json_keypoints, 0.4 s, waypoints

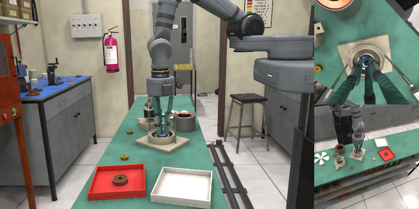R 494 7 912, 0 0 -100, -99 13 0, 20. Base. Camera 458 898 1232, 6 -97 -24, -100 -5 -3
{"arm": {"points": [493.9, 7.3, 1031.6, 513.7, 4.5, 911.6, 474.0, 9.5, 911.6]}, "base": [0.0, 0.0, 0.000]}

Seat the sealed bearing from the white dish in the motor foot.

{"arm": {"points": [496.0, 7.3, 1066.5, 514.5, 4.4, 946.3, 474.8, 9.4, 946.7]}, "base": [0.0, -0.2, 0.000]}
